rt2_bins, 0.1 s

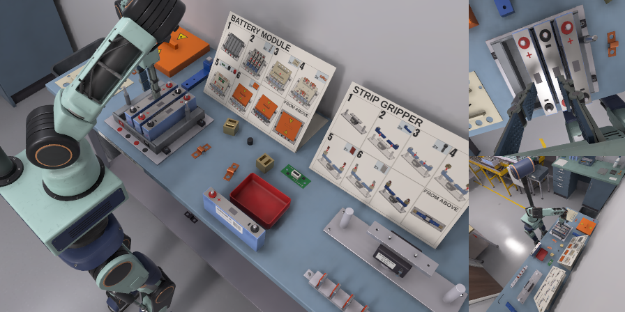R 400 163 1004, 1 -2 -100, -6 -100 2, 42. Base. Camera -124 -682 1914, 44 41 -80, 68 -74 0

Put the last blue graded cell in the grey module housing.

0 124 111 131 128 128 114 175 128 128 128
